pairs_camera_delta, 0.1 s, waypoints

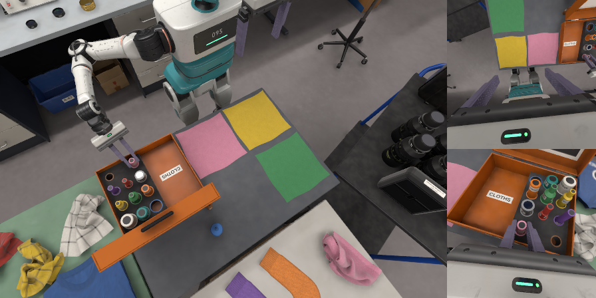R -381 53 969, 40 74 54, -73 61 -29, 27. L 104 -321 692, -5 39 92, -81 52 -26, 128. Base. Camera 1849, 5 -38 -92

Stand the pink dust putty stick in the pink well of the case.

R: position x=-1 y=+3 z=+7 rotation rx=-0.2 ry=+0.1 rz=+0.2 grip=-3 | L: position x=+0 y=+0 z=+0 | base forward=+0 left=+0 turn_left=+0.0
